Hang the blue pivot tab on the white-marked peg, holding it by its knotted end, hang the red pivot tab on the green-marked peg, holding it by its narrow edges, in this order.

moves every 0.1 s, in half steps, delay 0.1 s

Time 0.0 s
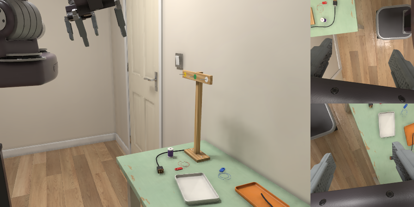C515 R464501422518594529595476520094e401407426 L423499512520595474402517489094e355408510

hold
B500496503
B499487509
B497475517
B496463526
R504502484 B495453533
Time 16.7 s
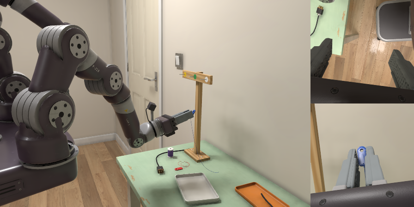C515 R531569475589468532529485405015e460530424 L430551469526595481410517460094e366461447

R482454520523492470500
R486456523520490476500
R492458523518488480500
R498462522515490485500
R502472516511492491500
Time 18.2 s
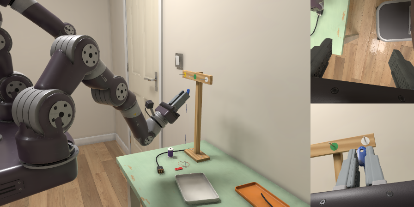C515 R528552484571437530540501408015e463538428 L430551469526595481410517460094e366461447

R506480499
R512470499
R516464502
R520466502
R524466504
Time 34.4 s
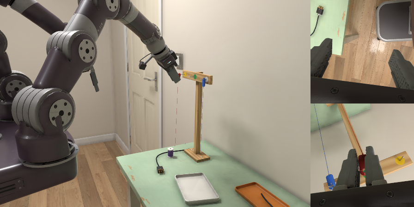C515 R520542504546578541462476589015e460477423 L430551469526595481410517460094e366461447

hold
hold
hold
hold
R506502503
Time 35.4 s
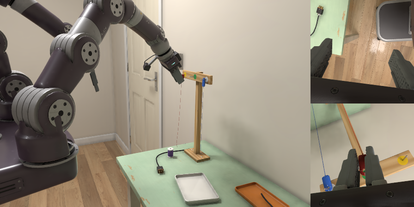C515 R525544507546579541462476589015e463480426 L430551469526595481410517460094e365461447

R516498506
R508498503
R504496500
R500498498
hold
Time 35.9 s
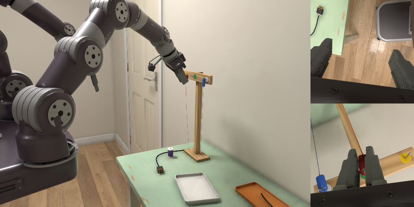C515 R529545509546578541462476589015e466483428 L430551469526595481410517460094e365461447

hold
hold
hold
R502498498
R506500499
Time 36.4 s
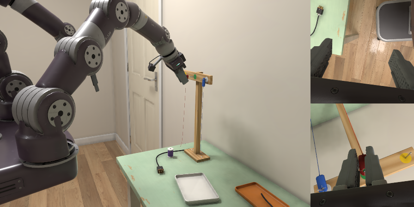C515 R529545509546578541462476589015e466483428 L430551469526595481410517460094e366461447

R508500501
R508498501
R510498501
R510498503
R512498503
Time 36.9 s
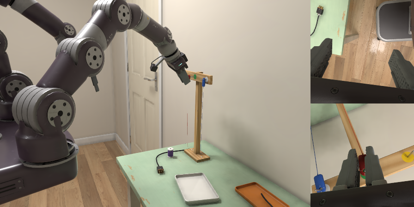C515 R532545509546579541462476589015e467485429 L430551469526595481410517460094e365461447

R514498503
R514500503
R510500503
R504498502
hold
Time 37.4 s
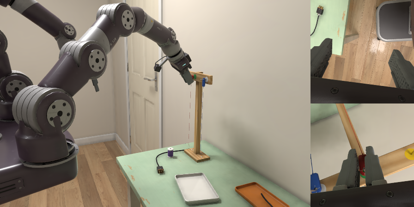C515 R535545511546579541462476589015e470488431 L430551469526595481410517460094e365461447

R498498498
hold
hold
hold
hold
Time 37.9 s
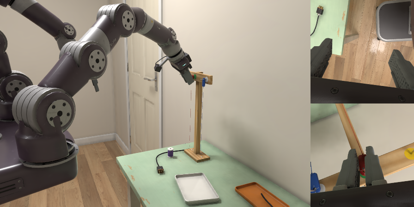C515 R535545511546578541462476589015e470488431 L430551469526595481410517460094e365461447

hold
hold
hold
hold
hold
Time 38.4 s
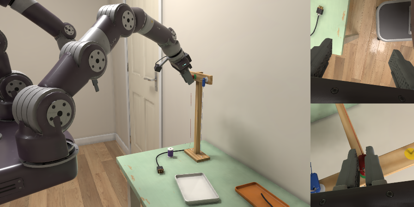C515 R535545511546578541462476589015e470488431 L430551469526595481410517460094e365461447

hold
hold
hold
hold
hold
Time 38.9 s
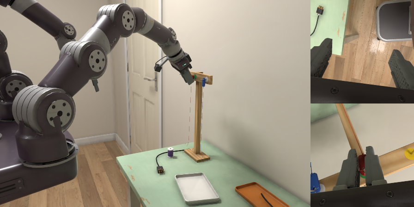C515 R535545511546578541462476589015e470488431 L430551469526595481410517460094e365461447

hold
hold
hold
hold
hold
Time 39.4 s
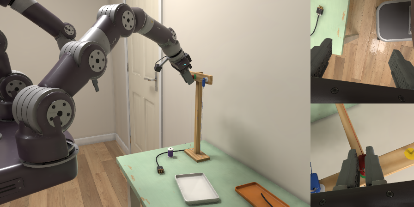C515 R535545511546578541462476589015e470488431 L430551469526595481410517460094e365461447

hold
hold
hold
hold
R498498498500500500521
hold
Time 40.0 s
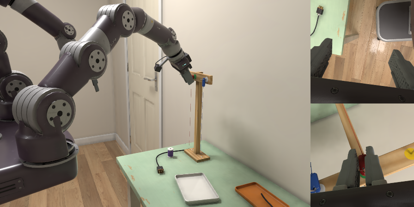C515 R535545511546578541462476589015e470488431 L430551469526595481410517460094e365461447

hold
hold
R498498498500500500506
R491496493
R479496488500500500512
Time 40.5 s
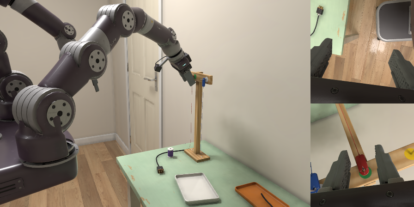C515 R535545511546579541462476589042e470488431 L430551469526595481410517460094e365461447

R465494485
R456494480500500500519
R446492475
R438492472500500500514
R440492472
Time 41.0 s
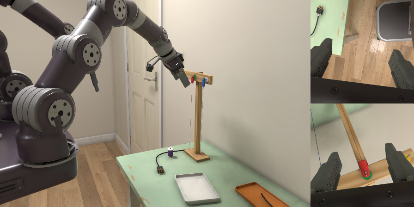C515 R525544507547578542461476589073e463480426 L430551469526595481410517460094e365461447

R446492475500500502507
R460494480
R471496485
R485496490
R494498495
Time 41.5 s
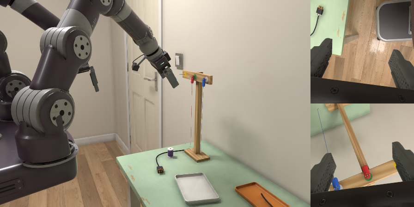C515 R513543502546578542461475589094e456473420 L430551469526595481410517460094e366461447

hold
hold
hold
hold
hold
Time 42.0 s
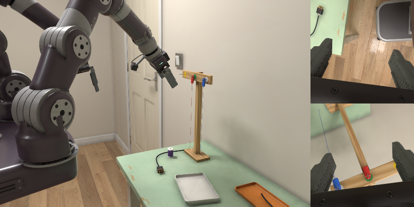C515 R512543501546578542462475589094e455473420 L430551469526595481410517460094e366461447

hold
hold
hold
hold
hold
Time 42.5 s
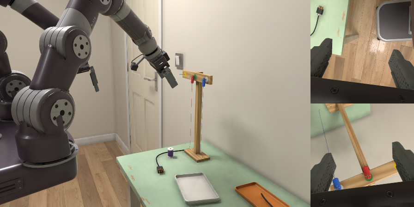C515 R512543501546578542462475589094e455473420 L430551469526595481410517460094e366461447

done
